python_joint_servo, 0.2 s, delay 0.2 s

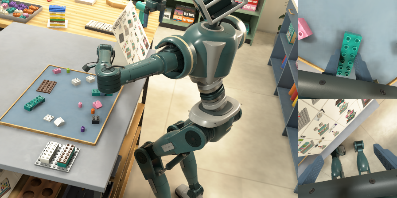R joints 115 26 -91 98 -66 97 -106, 411 -67 249, 0 0 -100, 0 -100 0, 110. L joints 68 84 -79 127 -99 84 -82, 328 346 27, -1 1 -100, 81 -58 -1, 30. Torso joints 316. Base. Camera -687 1328 979, 49 -66 -57, -74 -66 13
right.servo_j([2.016, 0.454, -1.590, 1.718, -1.148, 1.684, -1.857])
right.gripper.move(0.110)
left.servo_j([1.183, 1.461, -1.371, 2.219, -1.720, 1.460, -1.427])
left.gripper.move(0.030)
torso.move(0.316)
base.move(0.000, 0.000, 0.000)

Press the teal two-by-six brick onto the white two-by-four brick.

left.servo_j([1.218, 1.482, -1.330, 2.231, -1.667, 1.514, -1.433])
left.gripper.move(0.020)
